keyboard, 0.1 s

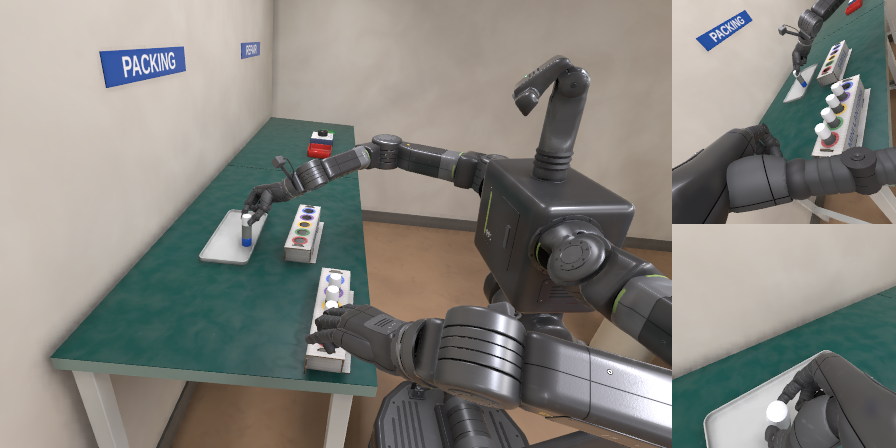R -201 473 895, -50 77 -41, -63 0 78, 14, tips 15 24 125, 15 63 126, 6 44 74, -10 40 66, -21 39 59. L 70 399 350, -15 97 19, 61 24 -75, 76, tips 116 9 52, 23 -81 105, 4 -84 112, -13 -79 106, -32 -103 103. Base. Camera 1366, 5 46 88, 99 -10 0

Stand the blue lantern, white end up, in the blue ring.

R> r1 x14 thumb 1 4 -1 index 1 -4 -1 little 0 0 -1
